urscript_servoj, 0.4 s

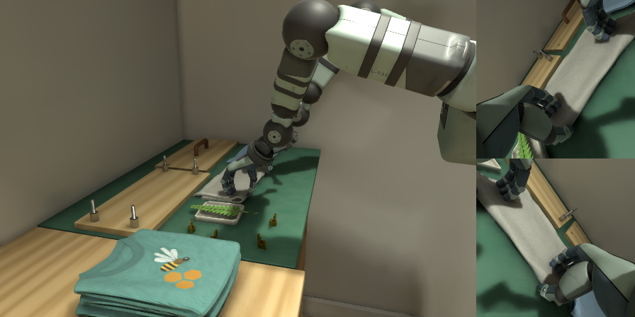R joints 122 -9 11 96 4 14 -3, 580 -75 22, 4 0 -100, 97 24 4, 34, tips 13 16 104, 18 62 105, 3 63 105, -10 62 102. L joints 112 12 42 99 40 24 -8, 562 90 19, 4 0 -100, -100 1 -4, 34, tips 13 -16 104, 17 -63 105, 3 -63 105, -11 -62 102. Torso joints 685. Base. Camera 196 832 378, 43 -85 -31, -89 -45 -1
servoj([2.1292, -0.1515, 0.1952, 1.6732, 0.0678, 0.2409, -0.0547]) # right
rq_move(149) # right
set_thumb([0.013, 0.016, 0.104]) # right
set_index([0.018, 0.062, 0.105]) # right
set_middle([0.003, 0.063, 0.105]) # right
set_ring([-0.010, 0.062, 0.102]) # right
servoj([1.9513, 0.2150, 0.7405, 1.7236, 0.6995, 0.4154, -0.1322]) # left
rq_move(148) # left
set_thumb([0.013, -0.016, 0.104]) # left
set_index([0.017, -0.063, 0.105]) # left
set_middle([0.003, -0.063, 0.105]) # left
set_ring([-0.011, -0.062, 0.102]) # left
set_torso([0.685])
set_base([0.000, 0.000, 0.0000])

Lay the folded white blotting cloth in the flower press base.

rq_move(184) # right
set_thumb([0.013, 0.020, 0.104]) # right
set_index([0.018, 0.054, 0.105]) # right
set_middle([0.003, 0.056, 0.105]) # right
set_ring([-0.010, 0.052, 0.102]) # right
servoj([1.9471, 0.2140, 0.7390, 1.7207, 0.6970, 0.4168, -0.1332]) # left
rq_move(184) # left
set_thumb([0.013, -0.021, 0.104]) # left
set_index([0.017, -0.056, 0.105]) # left
set_middle([0.003, -0.055, 0.105]) # left
set_ring([-0.011, -0.054, 0.102]) # left
set_base([0.000, 0.000, 0.0002])
